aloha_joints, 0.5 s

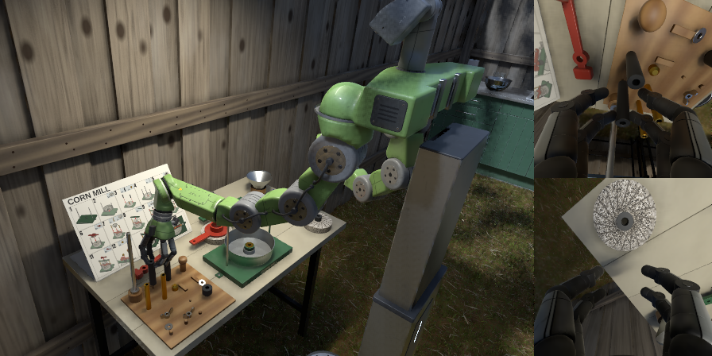R joints 25 -16 50 73 137 123 53, 457 -375 129, 12 -7 -99, 50 86 0, 52, tips 19 -34 147, 18 34 147, -18 34 147, -18 -34 147. L joints 13 24 23 45 20 -113 38, 575 387 101, -7 29 -96, -97 -25 0, 40, tips 19 28 146, 18 -28 146, -18 -16 144, -18 16 144. Torso joints 807. Base. Camera -283 918 932, 55 -70 -46, -76 -65 7
[0.227, 0.420, 0.408, 0.791, 0.352, -1.980, 0.664, 0.31, 0.019, 0.028, 0.146, 0.018, -0.028, 0.146, -0.018, -0.016, 0.144, -0.018, 0.016, 0.144, 0.434, -0.280, 0.871, 1.277, 2.387, 2.143, 0.920, 0.41, 0.019, -0.034, 0.147, 0.018, 0.034, 0.147, -0.018, 0.034, 0.147, -0.018, -0.034, 0.147, 0.807, 0.000, 0.000, 0.000]

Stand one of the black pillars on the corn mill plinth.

[0.228, 0.412, 0.439, 0.799, 0.376, -2.027, 0.679, 0.31, 0.019, 0.028, 0.146, 0.018, -0.029, 0.146, -0.018, -0.003, 0.139, -0.018, 0.003, 0.138, 0.434, -0.280, 0.871, 1.278, 2.387, 2.143, 0.919, 0.41, 0.018, -0.035, 0.147, 0.018, 0.034, 0.147, -0.018, 0.034, 0.147, -0.018, -0.034, 0.147, 0.807, 0.000, 0.000, 0.000]
